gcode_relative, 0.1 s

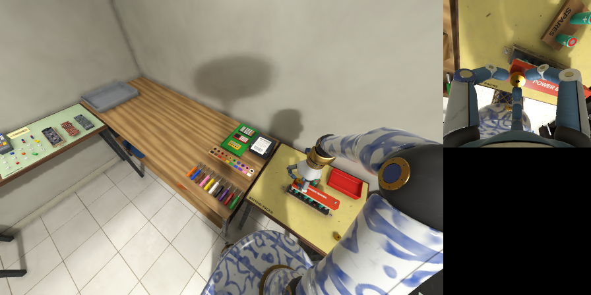R 451 99 892, 0 0 -100, -15 -99 0, 31, tips 0 -24 132, 20 12 132, -20 11 132. Base. Camera 2 196 1504, 51 38 -77, 59 -81 0

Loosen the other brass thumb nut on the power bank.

G91 G1 X0.2 Y0.1 Z-0.3 A0.0 B0.1 C-6.2 S30.6
